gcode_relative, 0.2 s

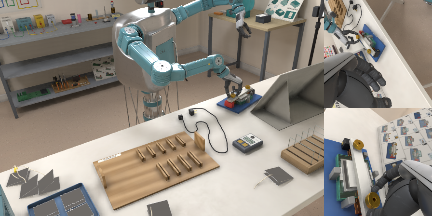R 560 -66 73, 0 0 -100, 88 48 0, 16, tips 9 25 124, 22 68 125, 6 44 69. L 496 368 271, 61 29 -73, 0 93 36, 22, tips 15 -28 124, 24 -65 125, 7 -66 125. Base. Camera 959 -1382 785, -47 73 -50, 86 51 -6

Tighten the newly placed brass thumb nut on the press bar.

T1 G91 G1 X0.0 Y0.0 Z0.0 A0.0 B0.0 C0.0 S5.5
T1 M100 (thumb) -3.3 5.4 -0.3
T1 M100 (index) 3.1 -4.8 -0.3
T2 G91 G1 X0.0 Y0.0 Z0.0 A0.0 B0.0 C0.0 S21.8
